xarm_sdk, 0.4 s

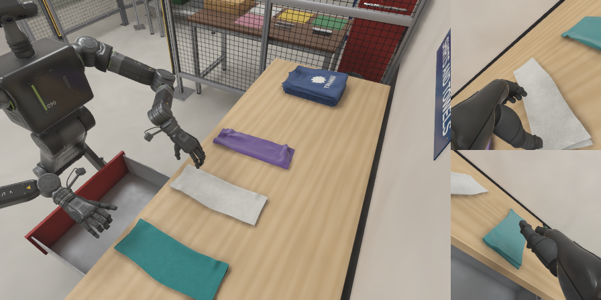R 433 -246 879, 40 0 -92, 92 1 40, 0, tips 65 95 80, 23 80 105, 5 84 111, -13 78 106, -37 100 104. L 565 111 935, 5 0 -100, -100 -1 -5, 83, tips 15 3 124, 21 -96 125, 4 -96 125, -13 -96 122, -28 -97 106. Base. Camera 1053 -459 1761, -34 61 -72, 88 48 0
right.set_servo_cartesian([433.0, -245.7, 878.7, 156.5, 0.0, 90.4])
right.set_gripper_position(0)
right.move_thumb(64.7, 95.4, 79.6)
right.move_index(23.4, 80.4, 104.9)
right.move_middle(4.7, 84.1, 111.1)
right.move_ring(-13.1, 78.1, 105.7)
right.move_little(-36.7, 99.6, 104.3)
left.set_servo_cartesian([564.9, 110.6, 935.2, -177.4, -0.2, -89.6])
left.set_gripper_position(737)
left.move_thumb(14.7, 2.6, 124.3)
left.move_index(20.8, -95.6, 125.5)
left.move_middle(3.9, -95.6, 125.4)
left.move_ring(-12.6, -96.1, 121.9)
left.move_little(-27.8, -97.1, 106.1)
base.move(0.0, 0.0, 0.0)

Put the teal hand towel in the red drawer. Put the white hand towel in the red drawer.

right.set_servo_cartesian([501.1, -235.6, 893.5, 163.1, -0.3, 90.4])
right.move_thumb(64.4, 96.0, 79.0)
right.move_index(23.4, 80.5, 105.0)
right.move_middle(4.7, 83.9, 111.1)
right.move_ring(-12.9, 78.0, 106.2)
right.move_little(-36.8, 99.6, 104.2)
left.set_servo_cartesian([588.6, 109.1, 926.7, -176.4, 0.3, -89.6])
left.move_thumb(14.8, 2.5, 124.3)
left.move_index(20.7, -95.8, 125.4)
left.move_middle(4.0, -95.8, 125.4)
left.move_ring(-12.5, -96.3, 121.8)
left.move_little(-27.8, -96.7, 106.0)
